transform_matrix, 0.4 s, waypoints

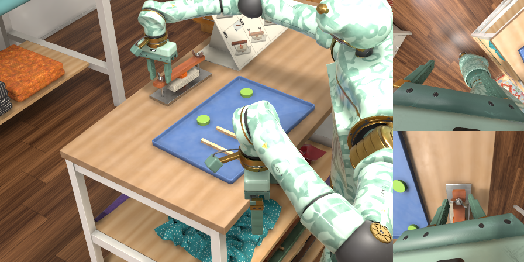R 650 -375 87, 0 0 -100, 91 -41 0, 45. L 351 320 219, 0 0 -100, 0 -100 0, 110. Base. Camera 347 1202 1098, 10 -79 -61, -99 -8 -6
right matrix: 0.410 0.912 0.001 0.650 0.912 -0.410 0.004 -0.375 0.004 0.000 -1.000 0.087; gripper: 0.045
left matrix: 1.000 0.002 -0.002 0.351 0.002 -1.000 -0.001 0.320 -0.002 0.001 -1.000 0.219; gripper: 0.110
base: 0.000 0.000 0.000

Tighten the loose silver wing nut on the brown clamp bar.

right matrix: 0.320 0.947 0.002 0.650 0.947 -0.320 0.005 -0.375 0.006 0.000 -1.000 0.087; gripper: 0.000
left matrix: 1.000 0.001 0.000 0.351 0.001 -1.000 0.000 0.320 0.000 0.000 -1.000 0.219
